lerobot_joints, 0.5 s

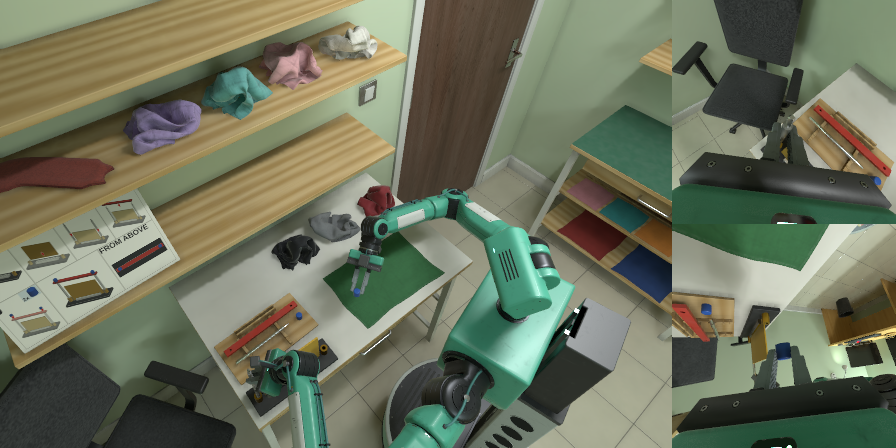R joints 66 31 -67 110 106 -61 140, 477 54 175, -25 78 -57, -95 -30 0, 20. L joints 113 86 -109 129 50 -77 74, 535 476 216, 63 32 -70, 45 -89 -1, 10. Torso joints 538. Base. Camera 84 673 1405, 39 -50 -77, -80 -60 -1
{"right_j1.pos": 65.6, "right_j2.pos": 31.5, "right_j3.pos": -66.6, "right_j4.pos": 109.6, "right_j5.pos": 106.5, "right_j6.pos": -61.2, "right_j7.pos": 139.8, "right_grip.pos": 19, "left_j1.pos": 112.9, "left_j2.pos": 85.6, "left_j3.pos": -109.0, "left_j4.pos": 129.3, "left_j5.pos": 50.4, "left_j6.pos": -77.5, "left_j7.pos": 74.1, "left_grip.pos": 10, "t1.pos": 538.5, "forward.pos": 0.0, "left.pos": 0.0, "turn_left.pos": 0.0}

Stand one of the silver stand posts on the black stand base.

{"right_j1.pos": 65.6, "right_j2.pos": 31.5, "right_j3.pos": -66.6, "right_j4.pos": 109.6, "right_j5.pos": 106.4, "right_j6.pos": -61.1, "right_j7.pos": 139.8, "right_grip.pos": 0, "left_j1.pos": 111.7, "left_j2.pos": 84.7, "left_j3.pos": -109.5, "left_j4.pos": 128.5, "left_j5.pos": 49.2, "left_j6.pos": -76.3, "left_j7.pos": 75.1, "left_grip.pos": 0, "t1.pos": 538.5, "forward.pos": 0.0, "left.pos": 0.0, "turn_left.pos": 0.0}
